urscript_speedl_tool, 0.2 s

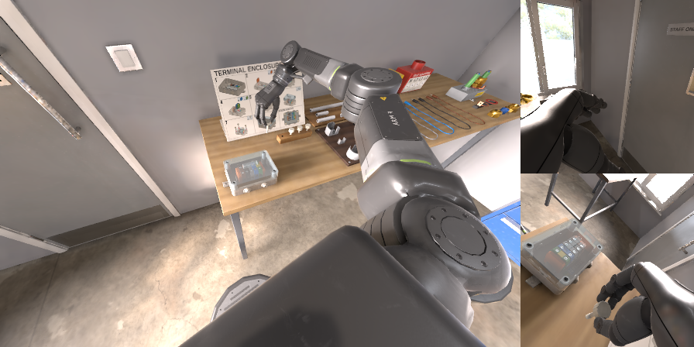R 30 397 586, 0 100 0, -86 0 -52, 17, tips 15 29 124, 25 62 126, 6 61 125, -10 41 57, -22 41 52. L -535 105 -61, -32 66 68, 94 33 12, 96, tips 15 12 123, 21 -106 124, 4 -106 125, -13 -107 122, -28 -104 102. Base. Head -32 50. Camera 553, 0 78 63, 100 -1 0

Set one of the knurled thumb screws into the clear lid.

speedl(in_tool([0.022, 0.219, -0.018, 0.01, 0.02, -1.77]), a=5) # right
rq_move(249) # right
set_thumb([0.000, 0.000, 0.000]) # right
set_index([0.000, 0.000, 0.000]) # right
set_middle([0.000, 0.000, 0.000]) # right
set_ring([0.000, 0.000, 0.000]) # right
set_little([0.000, 0.000, 0.000]) # right
speedl(in_tool([0.001, -0.001, 0.002, 0.00, 0.00, 0.00]), a=5) # left
rq_move(0) # left
set_thumb([0.000, 0.000, 0.000]) # left
set_index([0.000, 0.000, 0.000]) # left
set_middle([0.000, 0.000, 0.000]) # left
set_ring([0.000, 0.000, 0.000]) # left
set_little([0.000, 0.000, 0.000]) # left
set_base([0.000, 0.000, 0.00])
set_head([0.00, 0.00])
